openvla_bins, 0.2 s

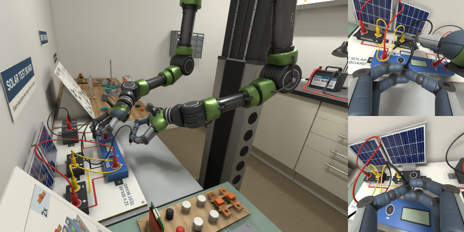R -277 65 628, -60 70 -39, -65 -14 74, 0, tips 0 -6 129, 12 14 131, -12 1 128. L -152 76 632, -84 54 -5, -39 -54 74, 0, tips 0 7 129, 12 -14 131, -12 0 128. Base. Camera 421, 8 -93 -37

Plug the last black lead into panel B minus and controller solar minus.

122 130 124 128 128 128 0 128 128 128 128 128 128 128 128 128 122 129 125 127 128 127 0 128 128 128 128 128 128 128 128 128 128 128 128
